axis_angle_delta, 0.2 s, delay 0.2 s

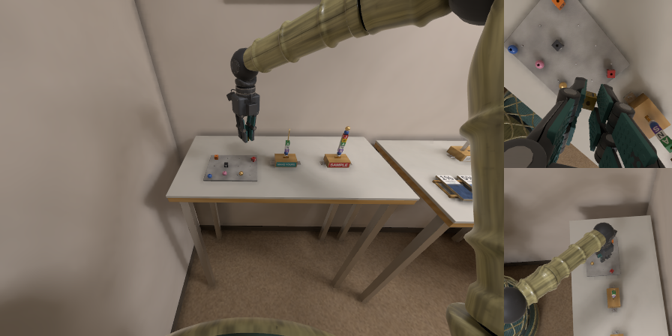R 763 40 157, 0 1 -100, 52 -85 0, 15. Camera 136 2 497, 78 2 -62, 3 -100 0

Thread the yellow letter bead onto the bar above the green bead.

position: 2.2 -8.3 4.9; rotation: -0.02 0.00 -1.00 16.8; gripper: 1.0
